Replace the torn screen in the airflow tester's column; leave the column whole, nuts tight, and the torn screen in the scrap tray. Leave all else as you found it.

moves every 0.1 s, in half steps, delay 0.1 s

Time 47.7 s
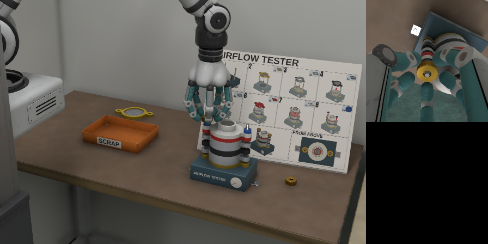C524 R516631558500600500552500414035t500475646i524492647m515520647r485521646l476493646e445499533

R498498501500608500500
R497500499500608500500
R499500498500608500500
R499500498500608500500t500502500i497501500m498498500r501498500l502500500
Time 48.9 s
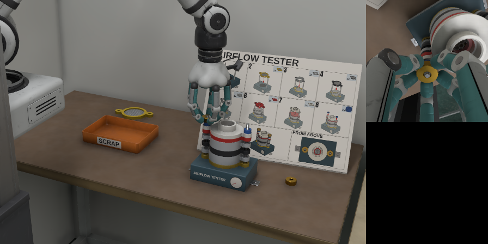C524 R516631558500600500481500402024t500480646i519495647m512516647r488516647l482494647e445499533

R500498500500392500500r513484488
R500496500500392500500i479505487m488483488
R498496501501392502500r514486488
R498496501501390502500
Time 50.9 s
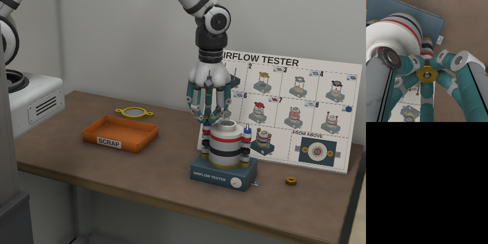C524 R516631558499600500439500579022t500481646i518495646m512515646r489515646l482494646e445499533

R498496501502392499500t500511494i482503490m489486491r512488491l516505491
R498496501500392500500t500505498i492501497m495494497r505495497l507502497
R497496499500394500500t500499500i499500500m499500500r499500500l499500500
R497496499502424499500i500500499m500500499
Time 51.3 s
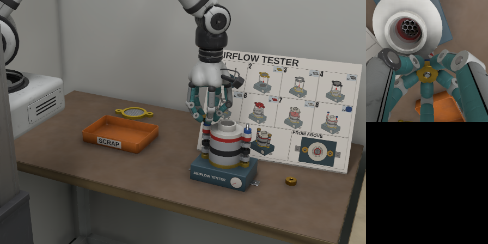C524 R516631558499600500401500512023t500480646i519494647m512516647r489515646l482494646e445499533

R499498498502466499500i500500499m500500499r500501499
Rt500500499i500499499m501500499l499500499
Rt500498500i501499500m502501500r500502500l498500500
Rt500497500i502498500l498500500
R497498499500532500500t500498500m501501500r499502500
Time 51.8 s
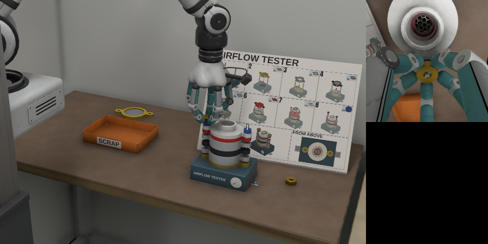C524 R516631558500600500401500488027t500479646i521494647m513517646r487517646l480493646e445499533

R497498499500574500500t500500499i501499500
R497496499500600500500t500501500i502500500m501502500l499499500
R497496499500608500500t500499501i501500500l498499500
R497498499500608500500
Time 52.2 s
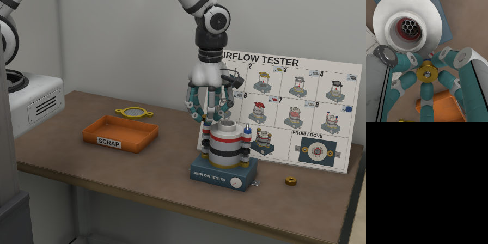C524 R516631558500600500405500532030t500477645i522493647m514518646r486519646l479493646e445499533

R499498498498608501500m500501500r499501501
R499498498498608501500
R498498501500608500500t500499500
R498498501500608500500
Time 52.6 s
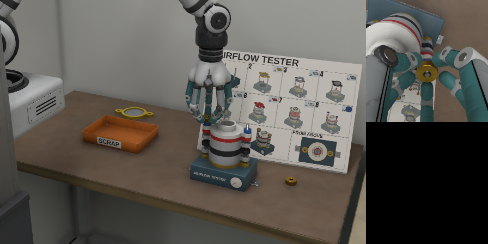C524 R516631558500600500457500590033t500476646i523493647m515520647r486520647l477492646e445499533

R497498499500608500500
R499498498500608500500
R499498498499608498500
R497498499500608500500
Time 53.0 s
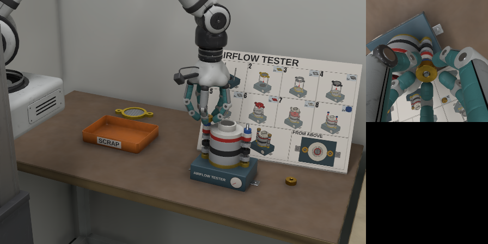C524 R516631558500600500534500594033t500475646i523493647m515520647r485520647l477492646e445499533

R497498499500608500500
R499498498500608500500
R498498501500608500500
R497498499500608500500
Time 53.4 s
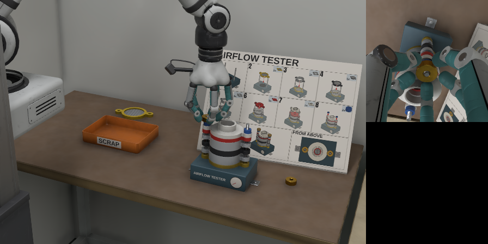C524 R516631558500600500591500541033t500475646i523493647m515520647r485520647l477492646e445499533

R497498499500608500500
R499498498500608500500
R499498498500608500500
R499498498500608500500
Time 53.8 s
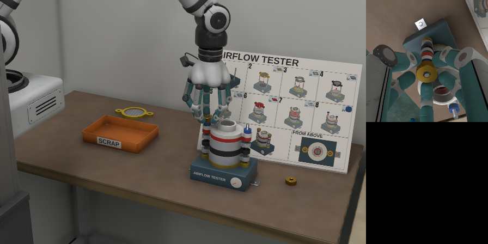C524 R516631558500600500593500464033t500475646i523493647m515520647r485520647l477492646e445499533

R497498499499608498500
R497498499499610498500
R497498499500608500500
R497500499500608500500
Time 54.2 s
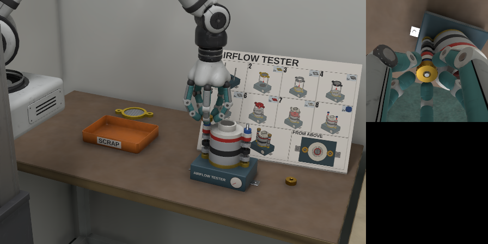C524 R516631558500600500539500408033t500475646i523493647m515520647r485520647l477492646e445499533

R500500500500608500500
R498498501500608500500
R497498499500608500500t500503500i497501500m498498500r502497500l502501501
R497500499499608498500t500505500i495501500m497496500r503496500l504501501
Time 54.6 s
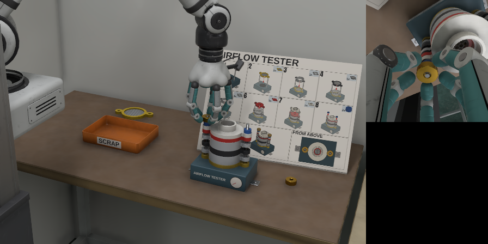C524 R516631558499600500461500408033t500475646i523493647m515520647r485520647l477492646e445499533

R499500498499576498500r504495500
R499498498500494500500t500505500i495501500m497496500r504495500l506502500
R497498499500424500500t500505500i500500499m500500499r501499499l506502499
R497498499500396500500t500501500i497501499m499498499r503497498l503501499
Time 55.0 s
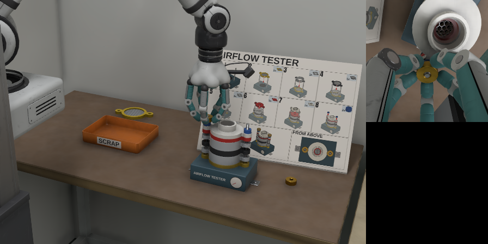C524 R516631558500600500426500433026t500480647i520493647m512517647r487517648l480493647e445499533

R497500499500392500500t500506496i489503494m494491494r508490493l510504494
R499500498500390500500t500511493i481506490m489484490r513484489l517506490
R499498498500390500500t500515491i477507486m487481487r515481486l520508486
R499496498500392500500t500514492i479507487m488482488l520508487
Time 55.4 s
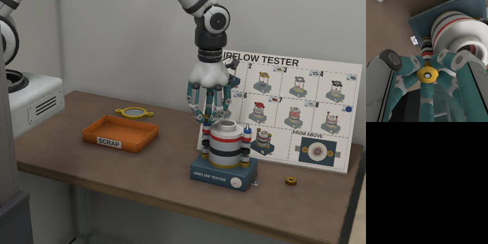C524 R516631558500600500495500400023t500481646i519494647m511516646r488516647l483493647e445499533

R499496498500392500500l519509487
R499496498502392499500
R500496500503392501500m489482489r514482487
R500496500500392500500
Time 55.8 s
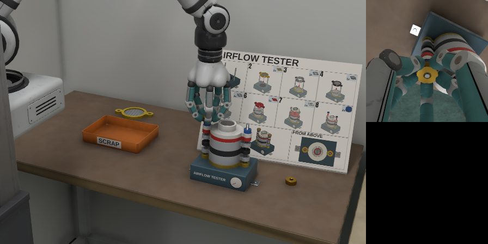C524 R516631558500600500568500426022t500482646i518494646m511516646r488515647l483493646e445499533

R500496500500392500500
R500496500500392500500
R500496500500392500500
R500496500500390500500
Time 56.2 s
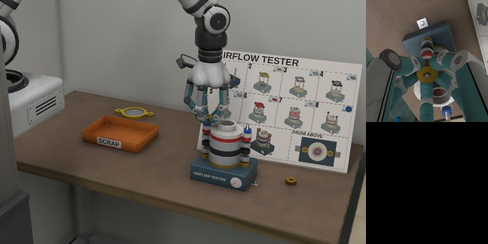C524 R516631558500600500600500497022t500482646i518494646m510516646r488515647l483493646e445499533

R500496500500390500500m490482488l519510487
R500496500500392500500
R498496501500392500500
R498496501500392500500
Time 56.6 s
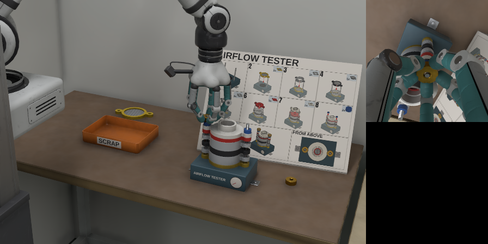C524 R516631558500600500572500569022t500482646i518494646m511516646r489515647l483493646e445499533

R498496501500392500500
R498496501500392500500
R498496501500392500500
R498496501500392500500m490482488l519511487
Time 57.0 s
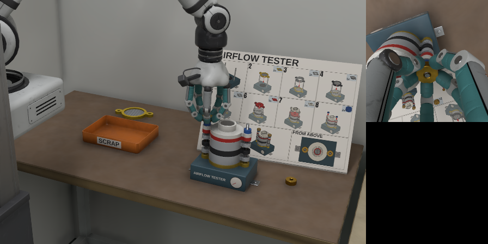C524 R516631558500600500501500600022t500482646i518493646m511515646r489515647l483493646e445499533

R498496501500390500500
R498496501500390500500
R498496501500392500500
R498496501500392500500t500510494i484506491m492486491r510486491l514508491
